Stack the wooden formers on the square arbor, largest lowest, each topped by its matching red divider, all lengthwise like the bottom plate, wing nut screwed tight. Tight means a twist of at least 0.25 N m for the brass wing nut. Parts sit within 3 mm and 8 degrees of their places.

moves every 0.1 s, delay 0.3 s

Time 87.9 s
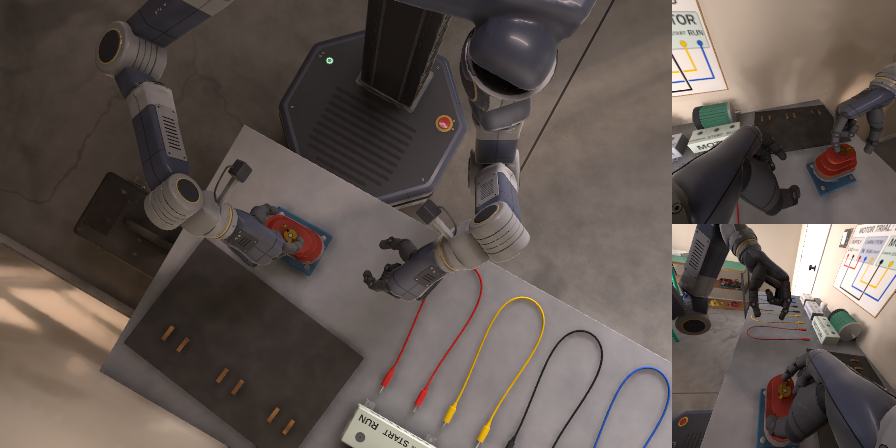C584 R476823281535589529564500423036t515511624i517583626m507543574r490540566l479539559e413805352 L517811267451582529549498587025t515481624i515425626m507456574r490460566l478461560e571837309

R491499519500497500500i498496500
R499500521500497501500i499493500e495503512
R507500520500497501500i500491500e497502509
R515500515500496500500i501490500e501502502
R521500508500496500500i503491500
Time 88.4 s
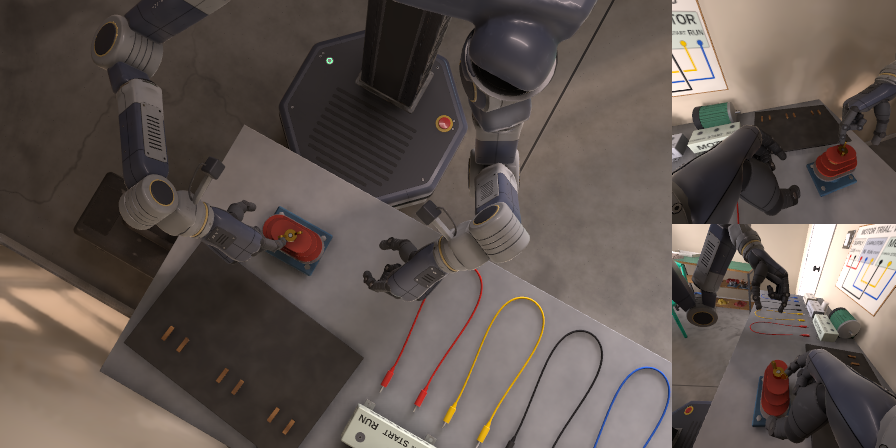C584 R468823286534589531568500426040t515511624i514590625m507543574r490540566l479539559e411806357 L517812267451582529549498587025t515481624i515425626m507456574r490460566l478461560e571837309

R522500499500496500500
R520500491500497500500i502499501
R513500484500497500500i501503501
R506500480500497500500i501506501
R497500480500497500500i500508501
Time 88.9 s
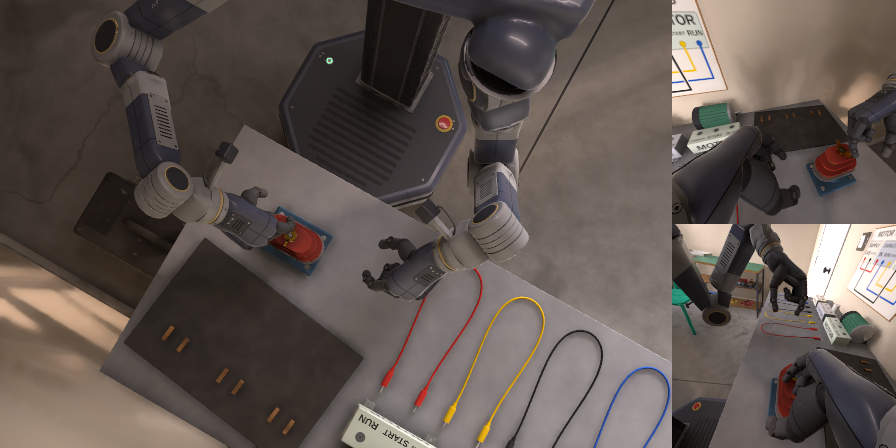C584 R477823288531589533572500431033t515511624i515575625m507543574r490540566l479539559e413806354 L517811267451582529549498587025t515481624i515425626m507456574r490460566l478461560e571837309

R489500483500497500500i499508500
R483500489500497500500i498507500
R479500496500498500500
R480499505500498500500
R483499513500497500500e492498509
